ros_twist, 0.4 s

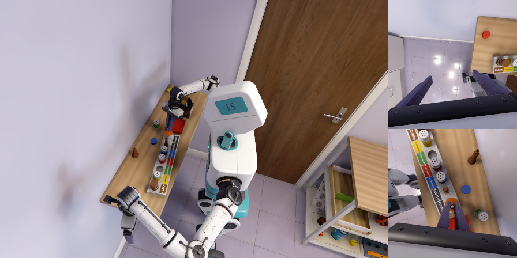R 384 -275 124, 13 20 -97, 83 -56 0, 13. L 441 370 235, 0 0 -100, 0 -100 0, 128. Base. Camera 258 752 1335, -2 -65 -76, -99 -7 9

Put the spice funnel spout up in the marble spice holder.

right_twist: {linear: {x: -0.001, y: -0.003, z: -0.068}, angular: {x: 0.00, y: 0.00, z: 0.00}}
right_gripper: {position: 0.009}
left_twist: {linear: {x: 0.000, y: 0.000, z: 0.000}, angular: {x: 0.00, y: 0.00, z: 0.00}}
left_gripper: {position: 0.128}
cmd_vel: {linear: {x: 0.000, y: 0.000}, angular: {z: 0.000}}
